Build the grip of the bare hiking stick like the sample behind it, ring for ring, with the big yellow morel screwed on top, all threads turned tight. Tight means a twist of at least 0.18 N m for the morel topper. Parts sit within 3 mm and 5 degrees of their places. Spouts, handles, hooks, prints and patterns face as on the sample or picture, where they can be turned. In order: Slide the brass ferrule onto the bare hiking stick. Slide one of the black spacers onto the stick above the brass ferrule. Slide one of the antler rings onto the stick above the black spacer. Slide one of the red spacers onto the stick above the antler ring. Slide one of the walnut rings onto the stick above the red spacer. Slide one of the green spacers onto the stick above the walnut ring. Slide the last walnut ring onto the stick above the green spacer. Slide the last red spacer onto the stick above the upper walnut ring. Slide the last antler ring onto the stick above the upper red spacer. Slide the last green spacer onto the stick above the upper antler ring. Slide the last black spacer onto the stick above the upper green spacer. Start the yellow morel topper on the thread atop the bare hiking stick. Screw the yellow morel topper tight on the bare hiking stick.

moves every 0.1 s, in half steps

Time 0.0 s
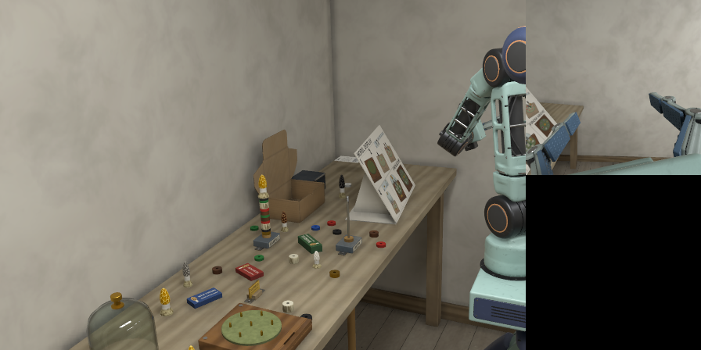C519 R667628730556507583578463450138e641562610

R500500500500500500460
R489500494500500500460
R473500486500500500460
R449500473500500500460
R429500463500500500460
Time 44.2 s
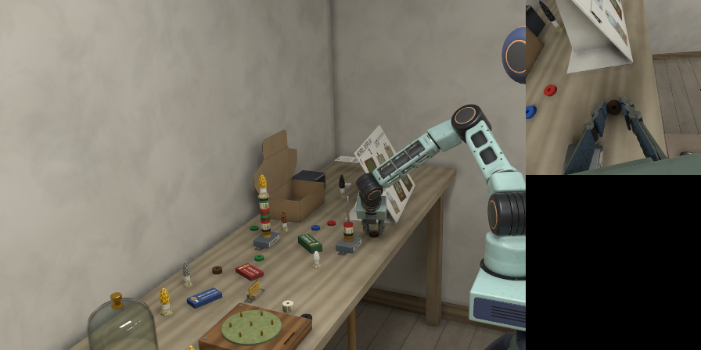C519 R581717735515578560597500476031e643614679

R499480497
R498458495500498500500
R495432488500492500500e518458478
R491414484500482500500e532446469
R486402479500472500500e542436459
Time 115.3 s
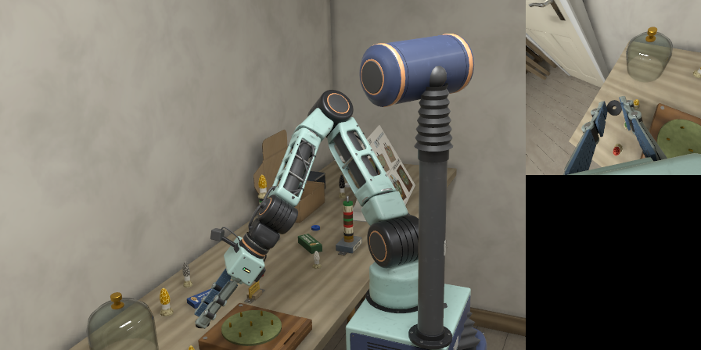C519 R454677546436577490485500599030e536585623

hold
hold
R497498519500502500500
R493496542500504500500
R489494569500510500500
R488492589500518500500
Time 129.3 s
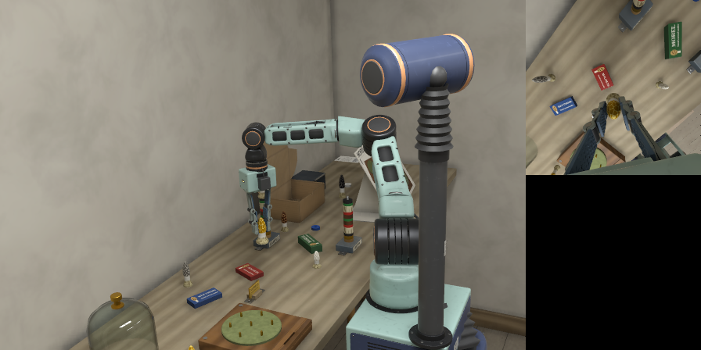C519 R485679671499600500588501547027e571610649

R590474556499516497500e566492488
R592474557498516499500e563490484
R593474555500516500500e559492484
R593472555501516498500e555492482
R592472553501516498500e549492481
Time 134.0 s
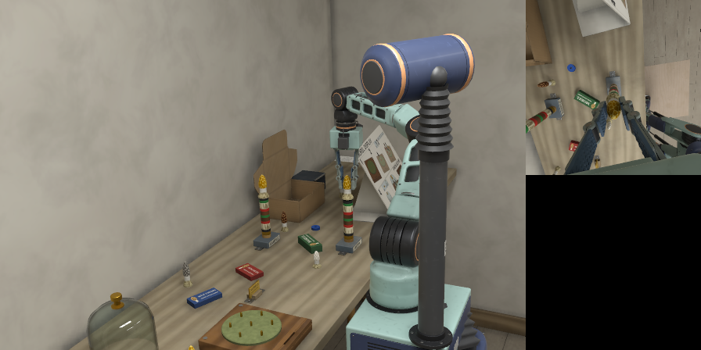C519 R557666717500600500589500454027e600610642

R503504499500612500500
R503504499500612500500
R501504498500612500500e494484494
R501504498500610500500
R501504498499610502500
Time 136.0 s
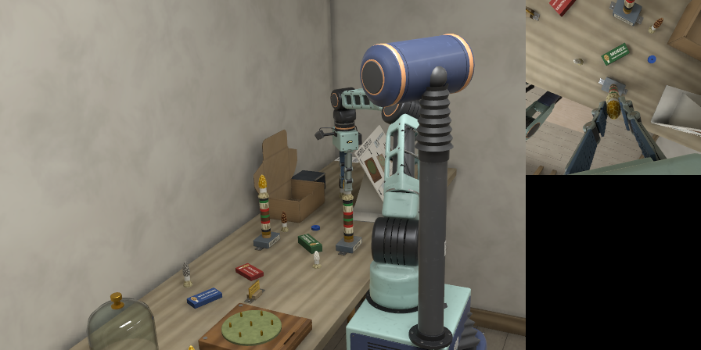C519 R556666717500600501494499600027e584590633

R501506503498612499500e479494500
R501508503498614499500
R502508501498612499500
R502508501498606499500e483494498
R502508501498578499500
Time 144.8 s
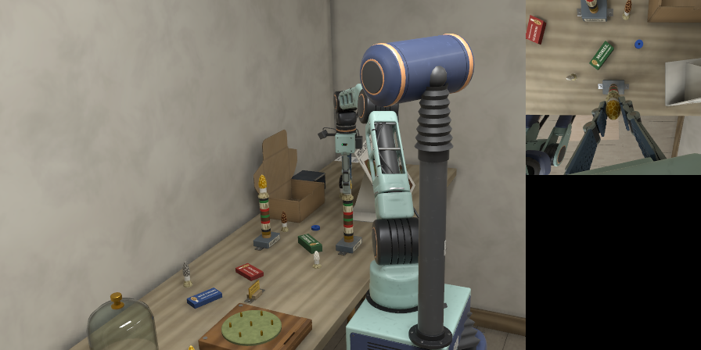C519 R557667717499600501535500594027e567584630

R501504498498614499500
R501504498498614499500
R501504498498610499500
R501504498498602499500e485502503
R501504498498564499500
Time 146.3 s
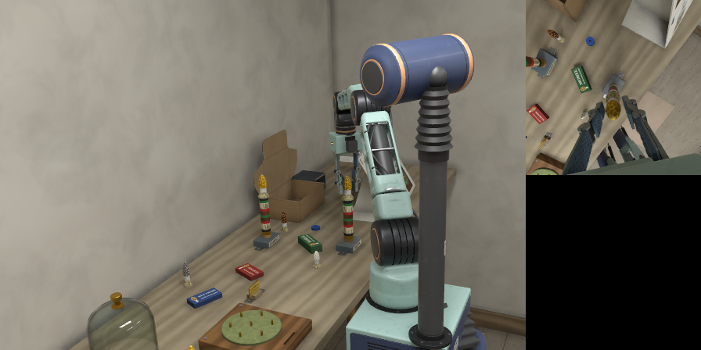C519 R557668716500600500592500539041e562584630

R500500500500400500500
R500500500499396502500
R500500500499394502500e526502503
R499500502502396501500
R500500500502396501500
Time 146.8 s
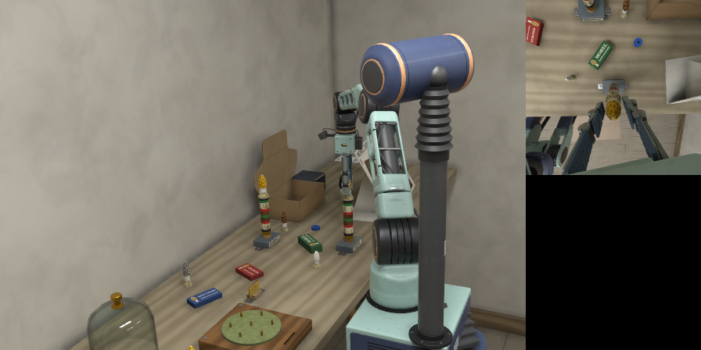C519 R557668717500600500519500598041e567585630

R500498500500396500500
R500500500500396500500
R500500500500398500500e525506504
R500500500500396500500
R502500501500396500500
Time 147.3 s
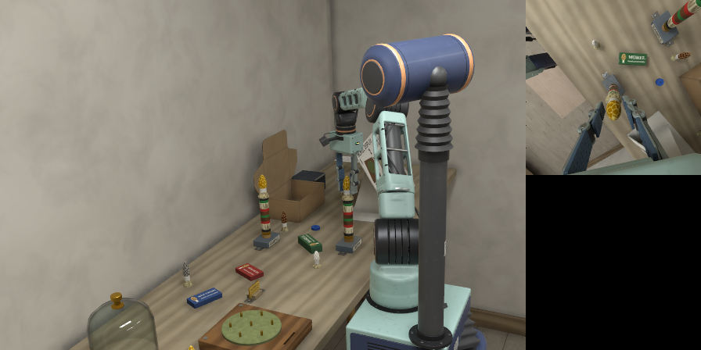C519 R557668717500600500429500570041e573586631

R500500500499396502500
R500500500499396502500
R500500500500396500500
R500500500500396500500e523508504
R498500499500394500500
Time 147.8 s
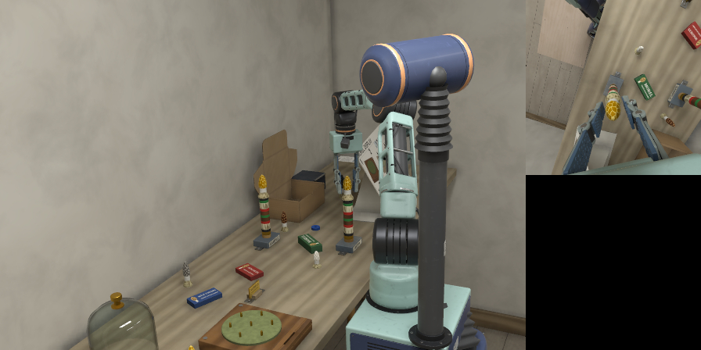C519 R557668717500600500402500479041e578587632

R502500501500398500500
R500500500500396500500
R500500500500394500500e524512506
R500500500500396500500
R500500500499396502500
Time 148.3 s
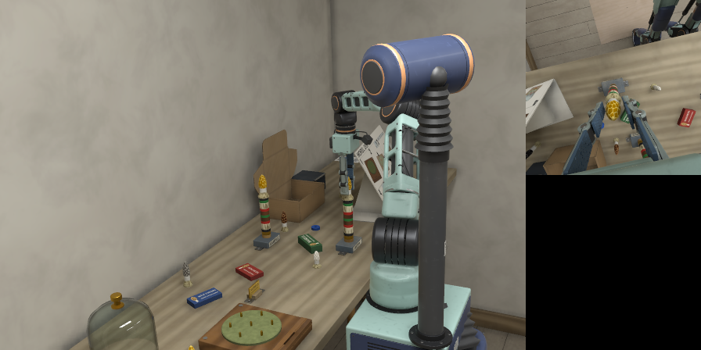C519 R557668717500600500462500407041e583590633

R499500502500396500500
R500500500500396500500
R498500499500396500500e524514506
R500500500502396501500
R502500501500396500500
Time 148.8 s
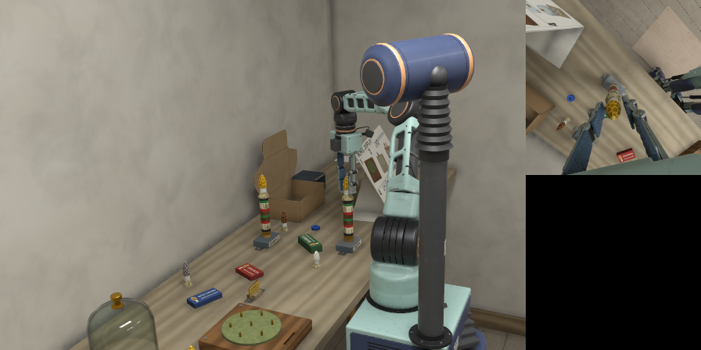C519 R557668717500600500557500418041e589593635

R500500500500404500500
R498500499500440500500
hold
R500500500
hold
hold
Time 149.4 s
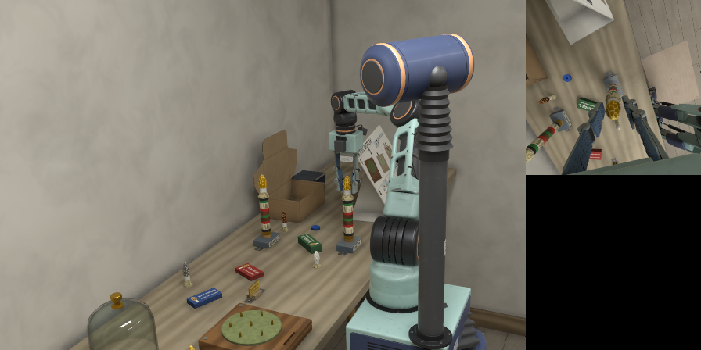C519 R557668716500600500582500443041e591595635

hold
R500500500500500500477
hold
hold
hold
hold
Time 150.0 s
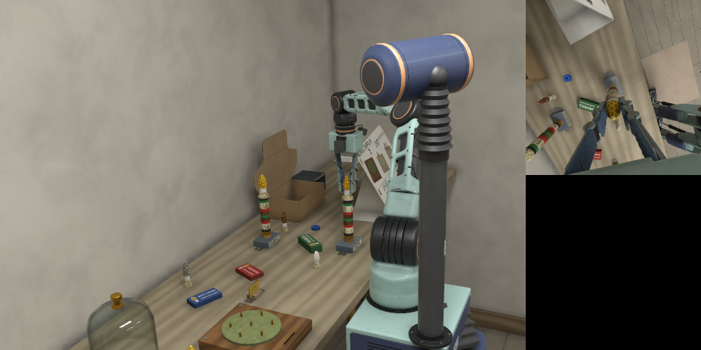C519 R557668717500600500582500443027e591595635

hold
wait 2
R500500500500544500500
R500500500500588500500e489492496
R500500500500602500500
R500500500500604500500
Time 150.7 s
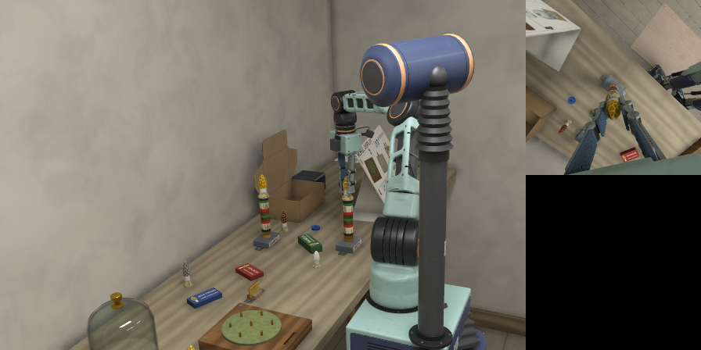C519 R557668717500600500534500406027e588593635

R500500500500604500500
R500500500500602500500
R500500500500604500500e484490496
R500500500500604500500
R501500498500606500500
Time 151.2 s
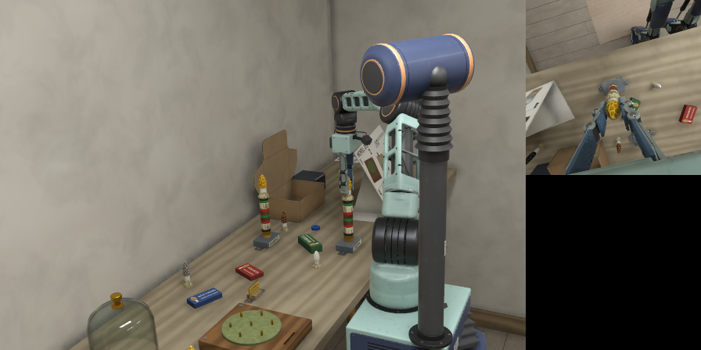C519 R557668717500600500450500413027e583590633

R501502498500606500500
R501502498498602499500
R501502498498604499500e483494498
R501502498498604499500
R501502498500604500500
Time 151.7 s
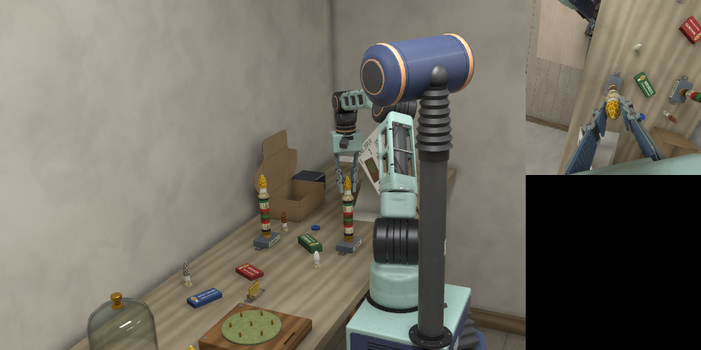C519 R557668717500600500400500494027e577587632

R501502498500604500500
R501502498498604499500e483496498
R501502498498606499500
R499502497498606499500
R499502497498604499500
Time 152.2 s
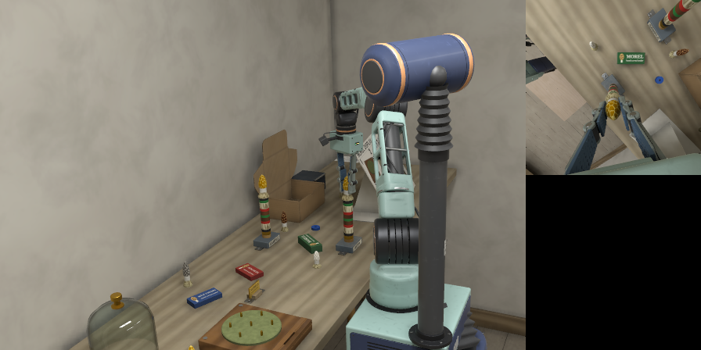C519 R557668717499600500448499585027e572585631

R499502497498604499500
R501502498498604499500e485500499
R500502500498604499500
R500502500498606499500
R500502500498604499500
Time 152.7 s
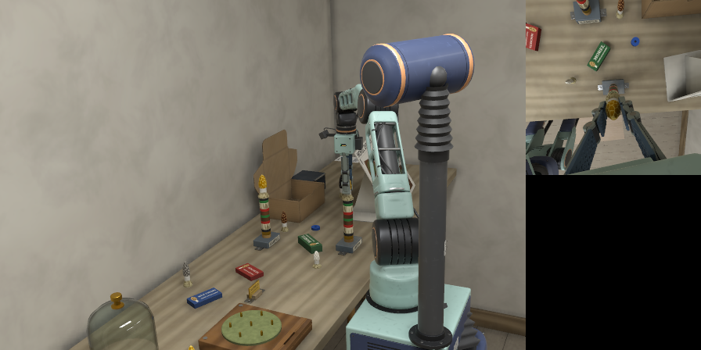C519 R557668717499600501542500591027e567585630

R500502500498602499500
R500502500498604499500e486502501
R500502500498604499500
R500502500498598499500
R500502500498560499500
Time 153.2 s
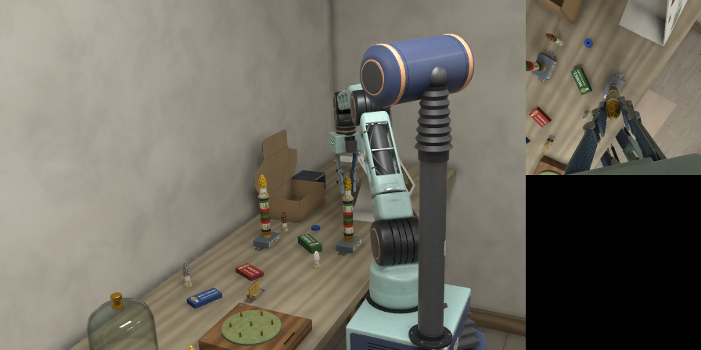C519 R557668717500600500596500527027e562585630

R500502500500522500500
hold
hold
R500502500500498500514
hold
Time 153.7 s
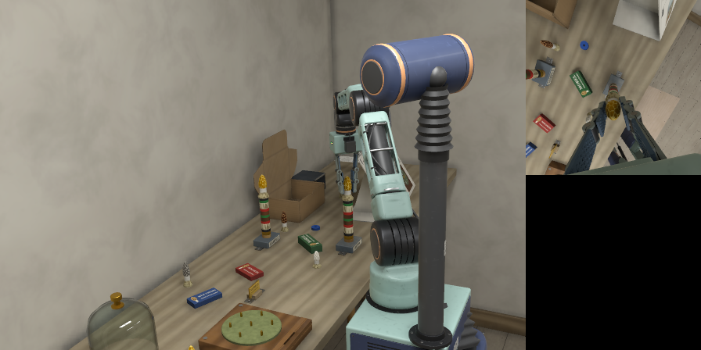C519 R557668717500600500598500518033e561585630

R500502500
hold
R500498500500494500500
R500500500500456500500
R500500500500416500500
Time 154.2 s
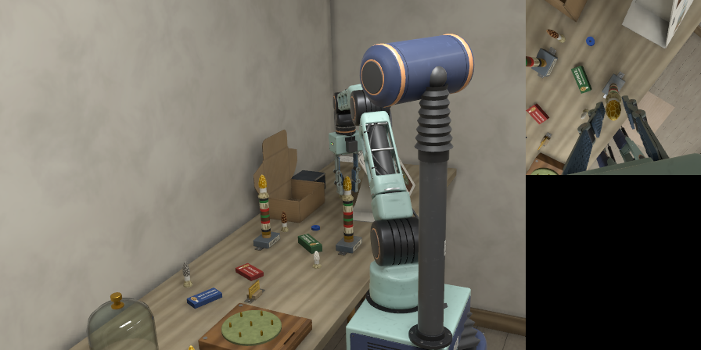C519 R557668717500600500592500540041e561585630

R500500500500400500500
R500500500499398502500e526500503
R500500500499396502500
R502500501502396501500
R500500500502398501500
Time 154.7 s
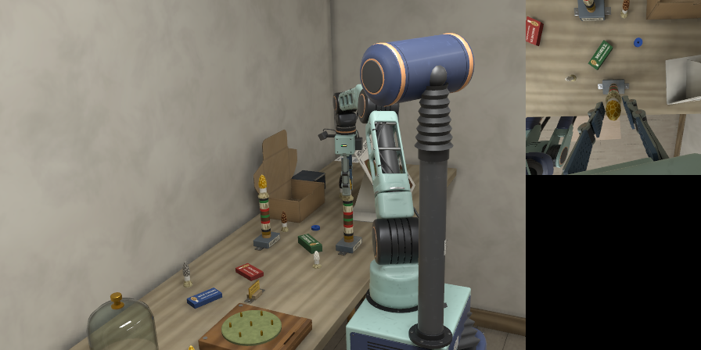C519 R557668717500600500519500598041e567585630

R500498500500396500500
R502500501500396500500e523506504
R500500500500394500500
R500500500500396500500
R497500501500396500500
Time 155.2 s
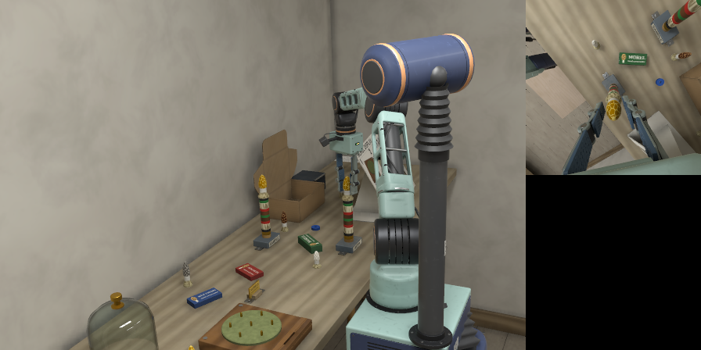C519 R557668717500600500429500570041e572586631

R500500500500396500500e525506504
R500500500499396502500
R502500501499396502500
R500500500500396500500
R500500500500396500500
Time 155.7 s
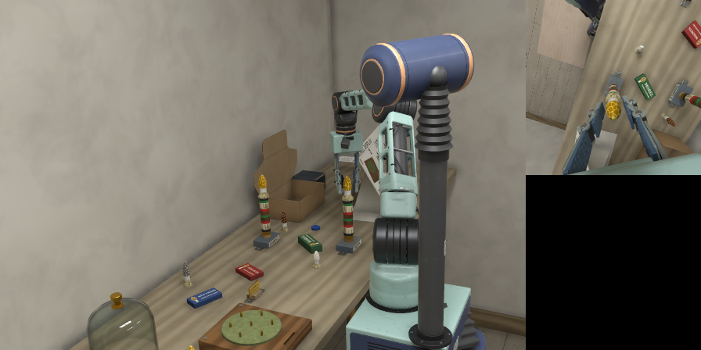C519 R557668717500600500402500479041e578587632

R498500499500396500500
R500500500500398500500e525510504
R500500500500398500500
R502500501499396502500
R500500500499396502500
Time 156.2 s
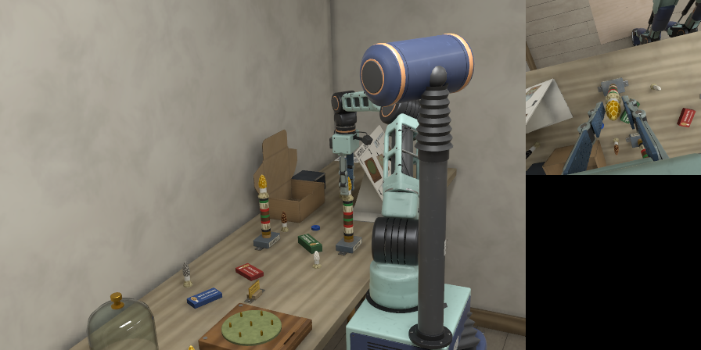C519 R557668717500600500463500407041e583590633

R500500500502396501500
R500500500502398501500e523512504
R500500500500396500500
R500500500500396500500
R498500499500394500500
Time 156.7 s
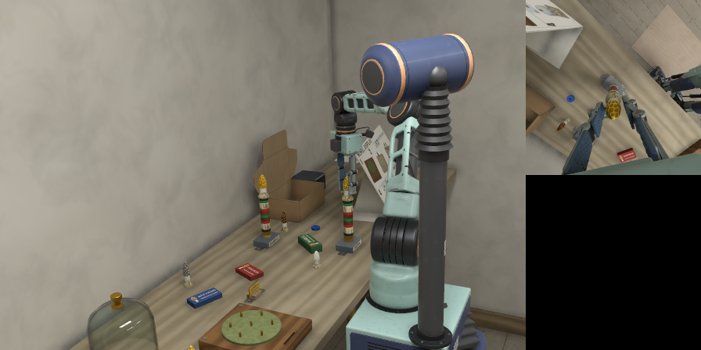C519 R557668717500600500556500417041e588593635

R500500500500402500500e521516507
R500500500500438500500
R502500501500478500500
R500500500
hold
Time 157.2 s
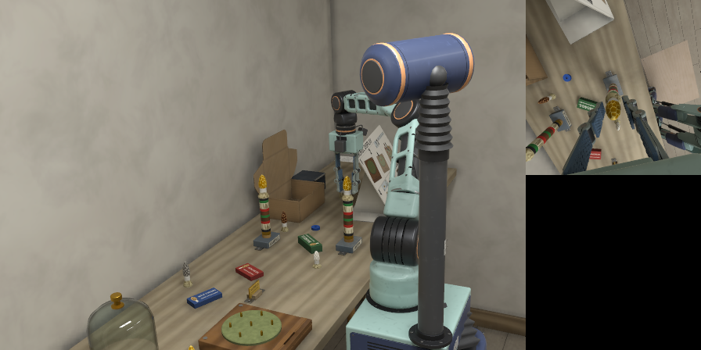C519 R557668717500600500582500443041e591595636

R500500500500500500477
R500500500
hold
hold
hold
hold
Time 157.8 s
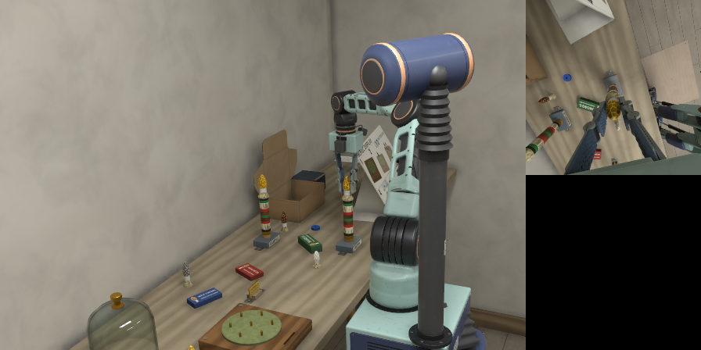C519 R557668717500600500583500444027e591595636

R500500500500544500500
R500500500500588500500
R500500500500604500500
R500502500500604500500e483488493
R500502500500604500500
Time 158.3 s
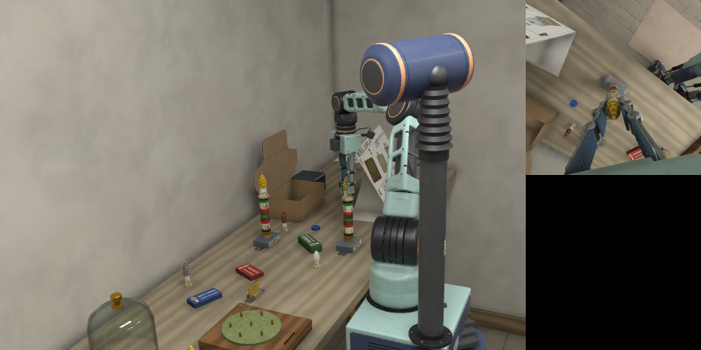C519 R557668717499600500526500403027e587592634

R500502500500606500500
R500502500498606499500
R500502500498606499500e483492498
R500502500498604499500
R500502500498604499500
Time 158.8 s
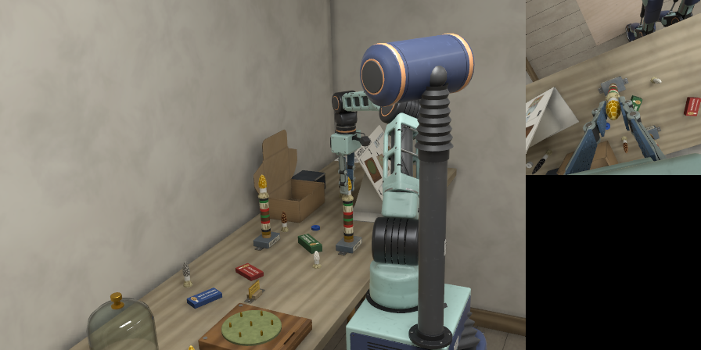C519 R557668717499600500441500419027e582589633

R500502500498604499500
R500502500498606499500
R500502500500606500500e484494496
R500502500500604500500
R501502498500606500500
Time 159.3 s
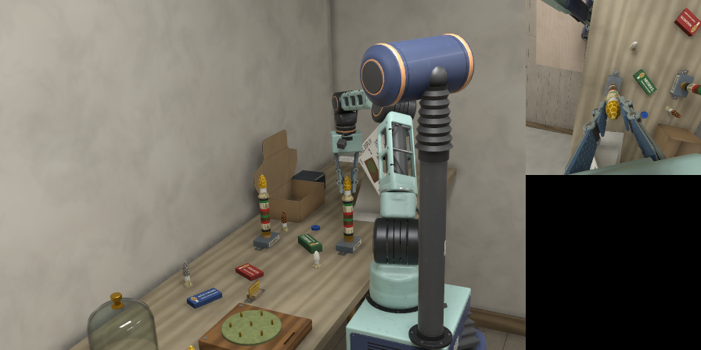C519 R557668717500600500401500513027e577587632

R501502498498606499500
R501502498498604499500
R500502500498604499500e485498499
R500502500498604499500
R501502498498604499500
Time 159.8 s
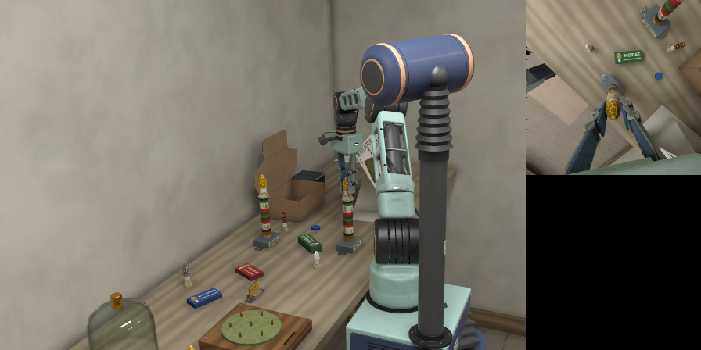C519 R557668717499600500447499585027e571585631

R501504498499606497500
R501504498499604497500
R501504498498604499500e484500500
R501504498498606499500
R501504498498604499500
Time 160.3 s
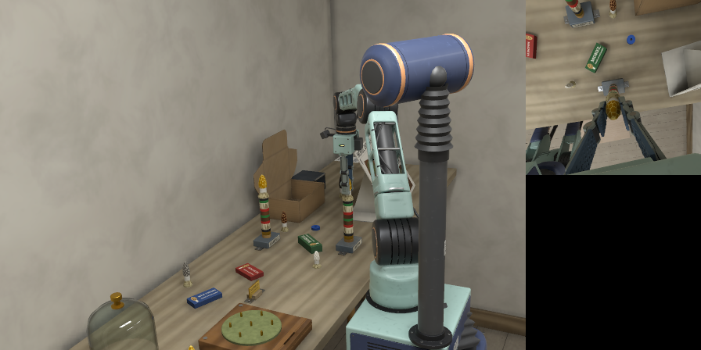C519 R557668717500600501551500586027e566584630

R501504498498604499500
R501504498498604499500
R501504498497596501500e487504502
R501504498497562501500
R501504498498522499500
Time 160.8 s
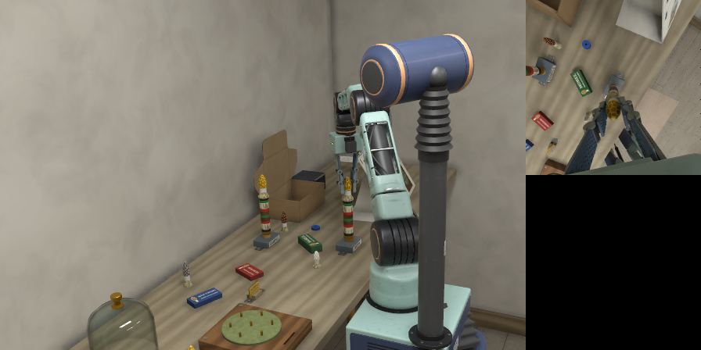C519 R557668717500600501598500522027e561584629

hold
hold
R501504498498498499514
hold
R500502500
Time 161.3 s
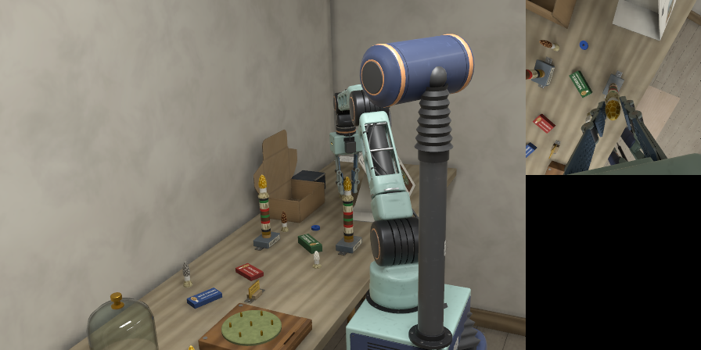C519 R557669716500600500598500518037e561585630

hold
R499500502500492500500
R500500500500456500500
R500500500500418500500
R500500500502398501500
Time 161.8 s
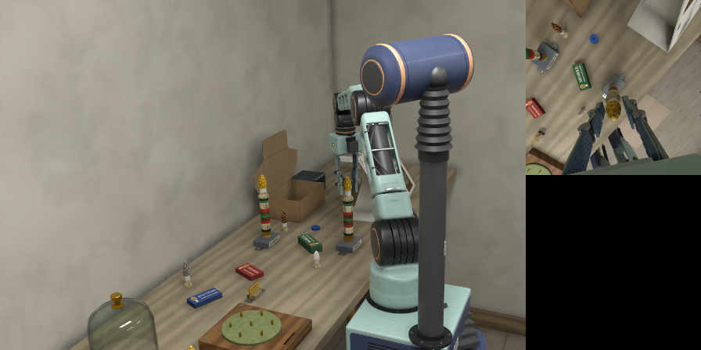C519 R557669717500600500588500548041e562585630

R500500500501396503500e526500503
R500498500500394500500
R502500501500398500500
R500500500500396500500
R500500500500396500500
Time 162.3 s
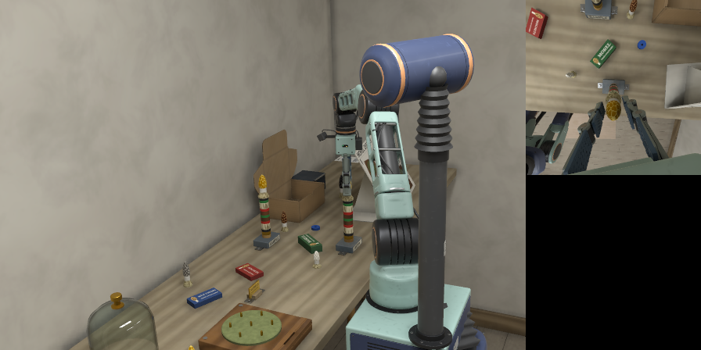C519 R557669717500600500520500598041e568585630

R500500500500394500500e526504503
R500500500499396502500
R502500501499396502500
R500500500500394500500
R498500499500398500500
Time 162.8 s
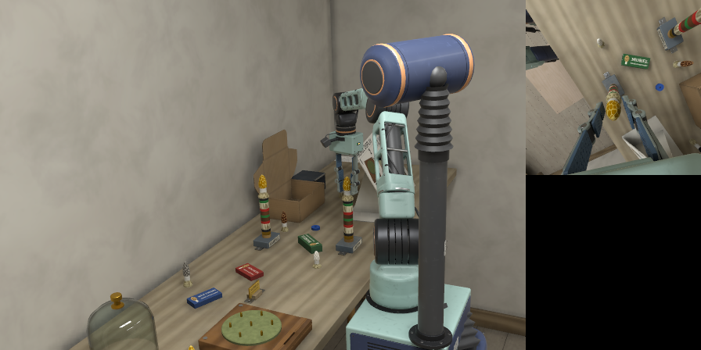C519 R557669717500600500422500562041e573586631

R498500499500398500500e523506504
R500500500502396501500
R502500501499394502500
R500500500500396500500
R499502502500396500500
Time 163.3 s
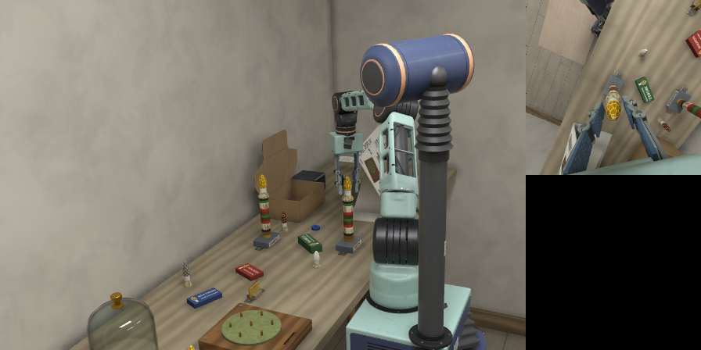C519 R557669717500600500405500470041e579588632

R500500500500398500500e524510506
R500500500500396500500
R500500500500394500500
R500500500500396500500
R500498500500396500500
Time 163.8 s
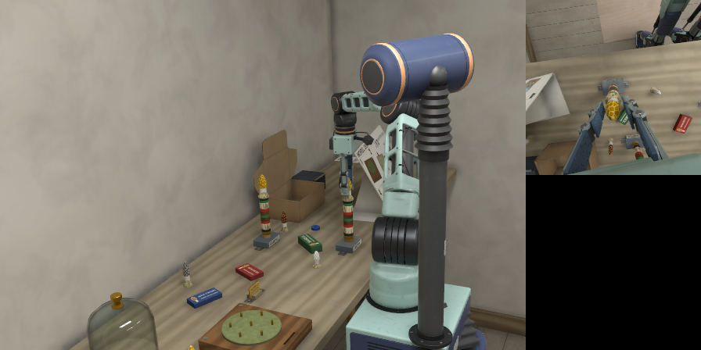C519 R557669717500600500462500407041e584590633

R500500500500396500500e524516506
R500500500500396500500
R502500501500396500500
R500500500500396500500
R500500500500402500500
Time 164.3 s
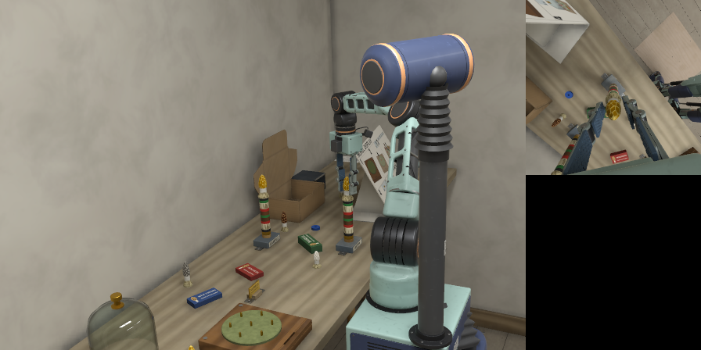C519 R557668717500600500556500417041e589594635

R500500500499440502500
R500500500500476500500
hold
hold
R500500500500502500477
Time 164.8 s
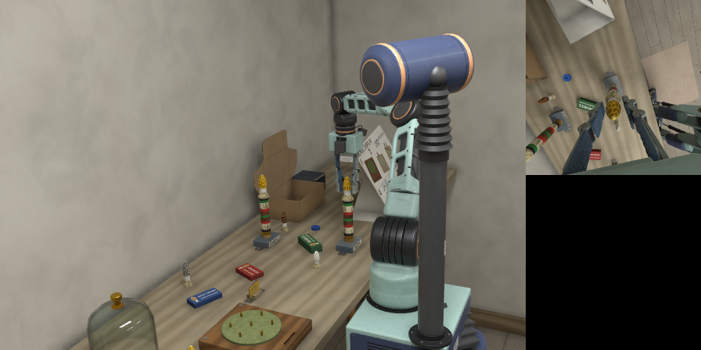C519 R557668717500600500583500444041e591595635

hold
hold
hold
hold
hold
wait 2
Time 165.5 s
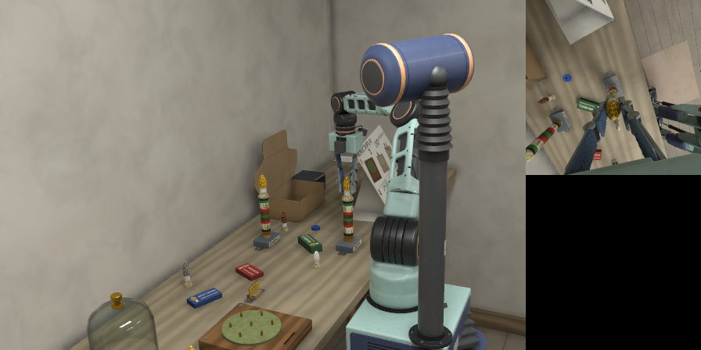C519 R557669717500600500582500443027e591595635

R500500500500546500500e498498499
R500500500500592500500
R500500500500606500500
R500502500500608500500
R500502500500608500500
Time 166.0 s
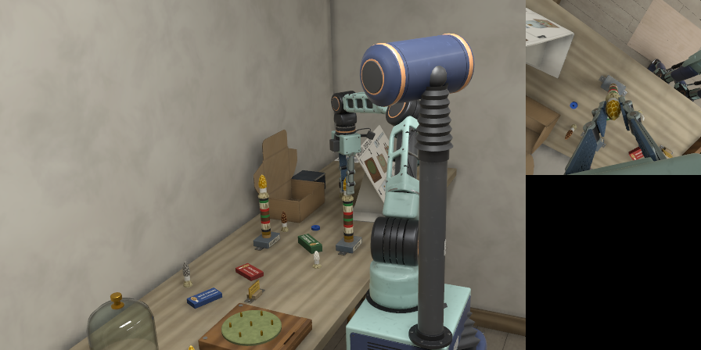C519 R557669717500600500522500403027e587592634

R500502500500608500500e484490496
R500502500500608500500
R500502500500610500500
R500502500498608499500
R500502500498608499500
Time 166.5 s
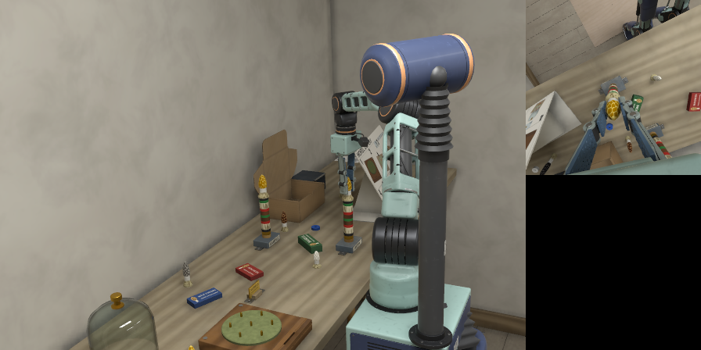C519 R557668717500600500436500423027e581589633

R501502498498608499500e484492496
R501502498500610500500
R501502498500610500500
R501502498498610499500
R501502498498610499500
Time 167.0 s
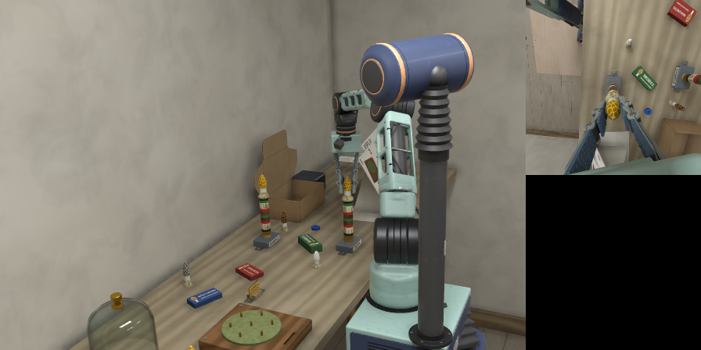C519 R557668717500600500403499525027e576586631

R501502498498608499500e483498498
R501502498498608499500
R501502498498608499500
R501502498498608499500
R501502498498608499500
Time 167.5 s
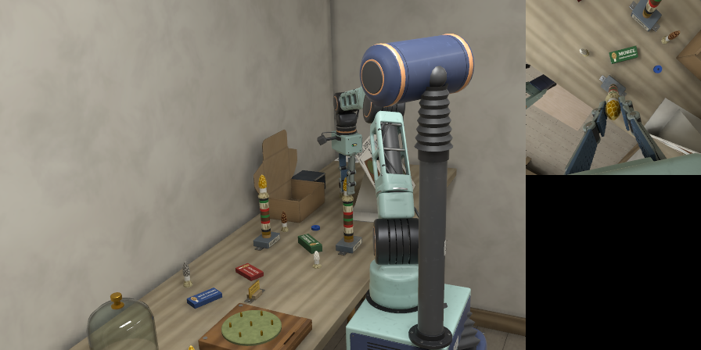C519 R557668717499600500470499595027e570585630

R501504498498610499500e482498499
R501504498498602499500
R501502498498566499500
hold
hold
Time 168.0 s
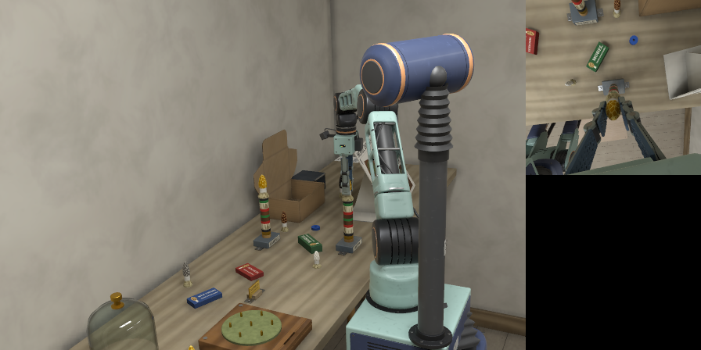C519 R557669717499600500538500593025e566585630

R500502500498502499491
hold
hold
R500502500500502500521
hold
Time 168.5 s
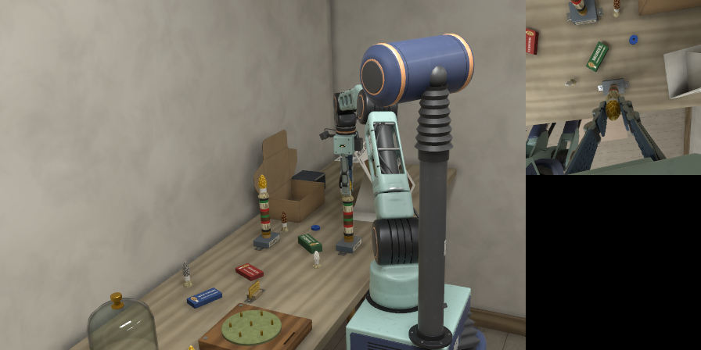C519 R557669717500600500538500592026e566585630

R500500500
hold
R500496500500500500512
R500480500
R500460500
